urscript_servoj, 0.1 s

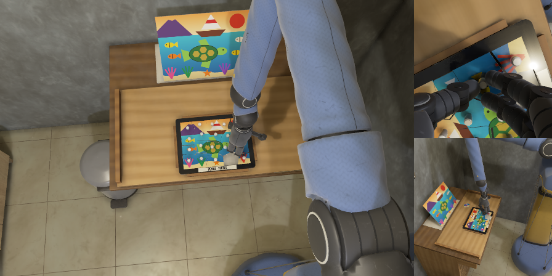R joints 3 102 -82 123 -11 -20 38, 142 -652 44, 0 0 -100, 54 84 0, 2, tips 0 -15 176, 15 12 178, -15 8 177. Torso joints 915. Base. Camera 322 -210 1348, -5 -35 -94, -99 14 0
servoj([0.0527, 1.7882, -1.4350, 2.1420, -0.1943, -0.3474, 0.6676])
rq_move(251)
set_thumb([0.000, -0.015, 0.176])
set_index([0.015, 0.012, 0.178])
set_middle([-0.015, 0.008, 0.177])
set_torso([0.915])
set_base([0.000, 0.000, 0.0000])

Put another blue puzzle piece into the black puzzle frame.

servoj([0.0517, 1.7877, -1.4336, 2.1414, -0.1956, -0.3460, 0.6507])
rq_move(252)
set_thumb([0.000, -0.016, 0.176])
set_index([0.015, 0.011, 0.178])
set_base([0.000, 0.000, 0.0001])
